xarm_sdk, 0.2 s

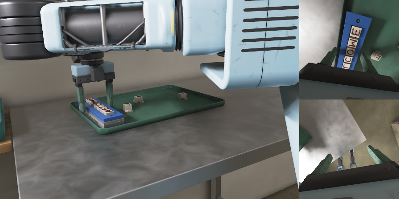R 406 -148 268, 0 0 -100, 0 -100 0, 110. L 430 528 43, 0 0 -100, 44 -90 0, 72. Base. Camera -366 416 263, 96 -5 -26, -7 -100 -5
right.set_servo_cartesian([406.1, -147.6, 268.0, -180.0, 0.0, 0.0])
right.set_gripper_position(850)
left.set_servo_cartesian([429.6, 527.7, 42.5, -179.9, -0.2, 25.9])
left.set_gripper_position(555)
base.move(0.0, 0.0, 0.0)

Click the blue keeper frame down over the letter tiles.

right.set_servo_cartesian([406.2, -147.7, 267.8, -180.0, 0.0, 0.0])
left.set_servo_cartesian([430.2, 527.5, 57.9, -179.9, -0.2, 25.9])
base.move(-0.1, -0.1, 0.0)
